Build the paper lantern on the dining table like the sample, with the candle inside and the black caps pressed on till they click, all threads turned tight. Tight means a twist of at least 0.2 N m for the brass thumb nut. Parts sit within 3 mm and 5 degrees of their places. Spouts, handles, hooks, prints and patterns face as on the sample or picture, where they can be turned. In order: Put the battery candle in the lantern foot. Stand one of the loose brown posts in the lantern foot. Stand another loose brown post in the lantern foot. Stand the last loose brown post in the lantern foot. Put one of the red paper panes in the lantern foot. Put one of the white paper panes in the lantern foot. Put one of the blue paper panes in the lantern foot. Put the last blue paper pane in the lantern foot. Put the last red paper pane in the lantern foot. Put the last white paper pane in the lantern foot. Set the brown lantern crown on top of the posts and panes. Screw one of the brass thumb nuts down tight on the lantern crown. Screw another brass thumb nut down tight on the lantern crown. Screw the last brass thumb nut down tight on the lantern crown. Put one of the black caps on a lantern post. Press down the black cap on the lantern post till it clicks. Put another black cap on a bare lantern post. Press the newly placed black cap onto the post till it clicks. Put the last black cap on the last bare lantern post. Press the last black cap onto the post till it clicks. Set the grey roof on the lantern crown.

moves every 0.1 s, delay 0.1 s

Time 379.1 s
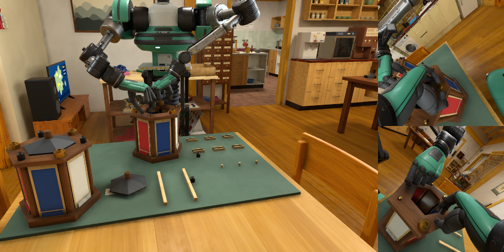C520 R459566478523597505595476521015t516532623i524562625m506562625r490540566l479539560e394521542 L471569514500600501597499525010t518471606i517435608m507456567r491460559l479460553e561473537

L500500499500522500500e509532505
L500500499500523500500e506533505
L500501499500531500500m500499498r500499499l500499499e496534501
L499501499500544500500
L499501500501553500500
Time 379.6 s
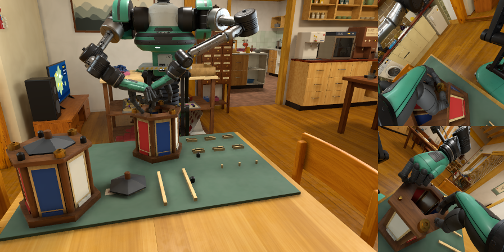C520 R459566478523597504595476521014t515532624i524562625m506562625r490540566l479539560e394521542 L471569514500600500598500481010t518471606i518435608m507456563r490459557l479459551e563487539

L499501500501556500500i502512494r500498499
L499501500500557500500e452505483
L499500500500557500500
L500500500500557499500
Rt498488502 L500500500499556499500e452495491
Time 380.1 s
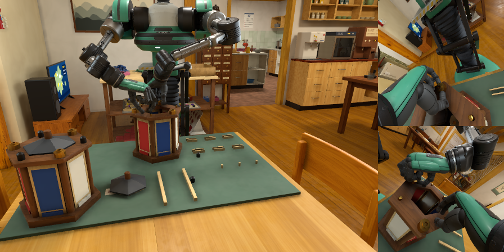C520 R460566478523597505595476521014t516533624i524562625m506562625r490540566l479539560e394521542 L470569514499600501537501407011t518471606i517435608m507455562r490457556l478458551e542494531

L500500500499556499500
L500500500499557499500e463490497
L501500499499557499500
L501500499499556499500e478487499
L501500499499542499500
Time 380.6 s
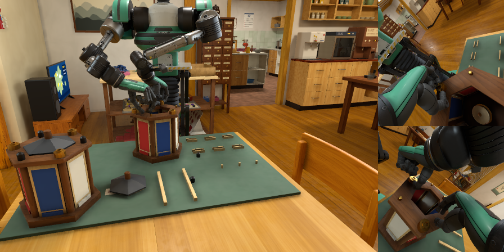C520 R459566478523597505595476521014t515533624i524562625m506562625r490540566l479539560e394521542 L471569515499600501440500420011t519471606i517436608m507455562r490457556l478458551e522491529

Rt498487502 L500500498499521499500
L500500498
hold
hold
L500500498500500500500
Rt498488502 L500500498500499500500t499494498i502509496
